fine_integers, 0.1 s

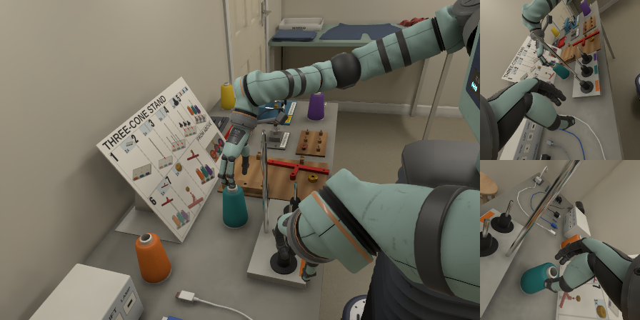R 535 65 142, -1 1 -100, 34 94 0, 40, tips 13 13 105, 20 66 106, 5 65 105. L 359 322 201, -1 0 -100, -66 75 0, 32, tips 13 -17 105, 20 -62 106, 5 -62 105. Base. Camera 325 627 587, 28 -78 -55, -95 -29 -7
53503,6532,14196,-5404,-30837,-76,4025,1277,1280,10475,1995,6609,10574,506,6520,10508,35875,32178,20146,10977,-29364,-21,3211,1312,-1713,10483,2017,-6216,10570,540,-6152,10500,0,0,0

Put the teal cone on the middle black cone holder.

54846,7054,14221,-5358,-30934,-65,4034,1241,1222,10483,1999,6603,10576,501,6582,10503,35873,32127,20161,10976,-29369,-12,3207,1300,-1726,10482,1993,-6256,10549,508,-6215,10493,-2,10,3
